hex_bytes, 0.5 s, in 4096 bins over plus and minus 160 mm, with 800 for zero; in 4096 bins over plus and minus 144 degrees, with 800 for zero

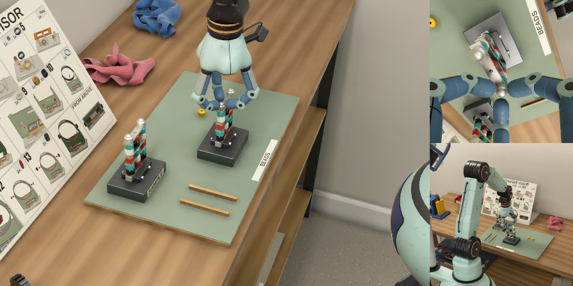R 38 686 975, 1 100 0, 22 0 -98, 15, tips 0 -16 133, 13 8 133, -14 7 132. Base. Camera 815, 2 62 78, 100 -4 0

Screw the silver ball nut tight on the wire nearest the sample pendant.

8017FE8207FC80257EE45800800800800800800800800800800800800
